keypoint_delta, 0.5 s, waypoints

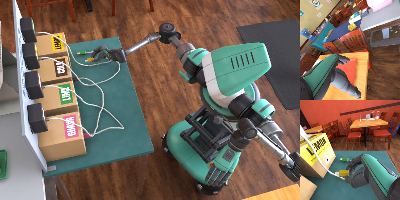R -239 1393 1211, -70 71 -11, -17 -2 99, 15, tips 15 31 124, 23 62 125, 6 60 127, -10 42 56, -22 42 51. L 330 1137 451, 0 100 0, 59 0 81, 96, tips 15 12 123, 21 -106 124, 4 -106 125, -13 -107 122, -28 -104 102. Base. Camera 1457, 5 83 56, 100 -6 0

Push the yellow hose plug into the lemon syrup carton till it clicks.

R443506530494500528502500500t503527489i498487495m499484492r500501499l500500500 L500500500 B500500500
